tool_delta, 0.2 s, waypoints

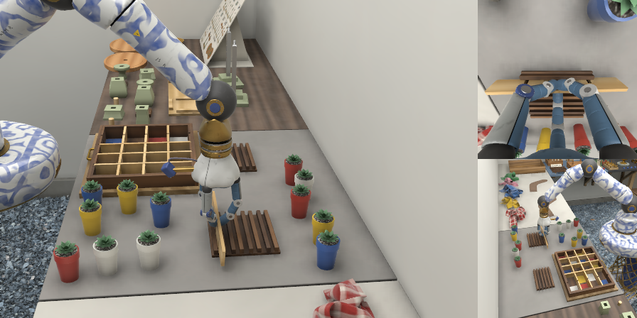R -34 596 946, 0 100 1, 39 -1 92, 1, tips 0 -6 145, 5 3 145, -11 7 147. Base. Camera 639, 1 44 90, 100 -2 0

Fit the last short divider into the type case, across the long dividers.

R505504477500500501523t500521486i474486478m530482476 B500500500
